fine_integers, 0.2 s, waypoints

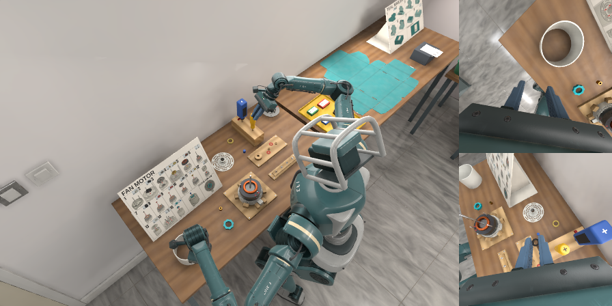R 485 -241 1035, 29 48 -83, 86 -51 1, 13. L 320 414 961, 0 0 -100, 39 -92 0, 43. Base. Camera -11 625 2147, 35 -46 -82, -83 -56 -4
48483,-24098,103545,-23896,-13729,-7399,1309,32019,41388,96067,-30778,-6214,24,4274,0,0,0

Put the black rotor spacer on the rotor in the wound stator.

45053,-18351,104342,-23824,-13720,-7389,42,32018,41392,96059,-30782,-6215,20,4274,-7,-5,0
